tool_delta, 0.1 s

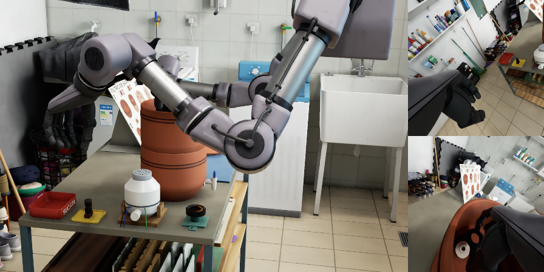R -135 507 1808, -12 99 1, 8 0 100, 19, tips 15 22 108, 23 70 109, 5 44 65, -12 41 58, -27 39 53. L -258 368 1139, 0 100 -1, 82 0 -57, 24, tips 15 -27 125, 22 -67 126, 5 -67 125, -13 -66 121, -32 -68 109. Base. Camera 754, 1 29 96, 100 -2 0

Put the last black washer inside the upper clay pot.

R495501541500500500485t501503499i500496499m500500500r500500500l500500501 L500500500500500500501i500499500m500499500r500500500l500500500
